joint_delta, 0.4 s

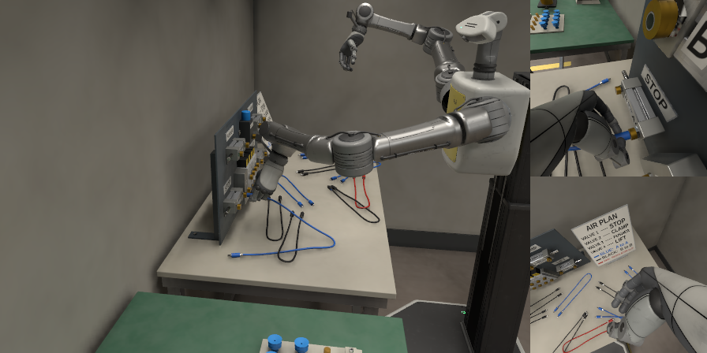R joints 78 111 -66 83 -54 91 -127, 463 -497 465, -13 74 -66, 60 -47 -64, 24, tips 15 30 134, 25 71 135, 6 70 135, -11 71 131. L joints 71 39 -66 74 -128 84 -24, 762 147 113, 50 -36 -79, 1 -91 42, 0, tips 18 -39 122, 19 -61 123, 7 -49 68, -11 -47 60. Torso joints 703. Base. Camera 471 1555 759, 16 -91 -37, -99 -17 0

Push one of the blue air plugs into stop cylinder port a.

R500500500499500500500501t500499499i500500500m500501500 L502494500486500495492501t503472486i506526482m500500500r500499499 B500500500
